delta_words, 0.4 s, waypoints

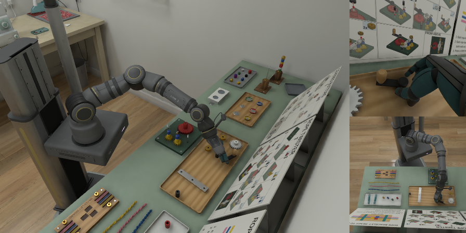R 210 805 690, 44 89 6, 13 0 -99, 19, tips 13 17 104, 13 62 105, 5 36 62. Base. Camera 826, 0 65 76, 100 0 0

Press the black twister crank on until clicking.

R right 1 down 2 cw 1 close 7t500505500i500496500m500501499 B500501500
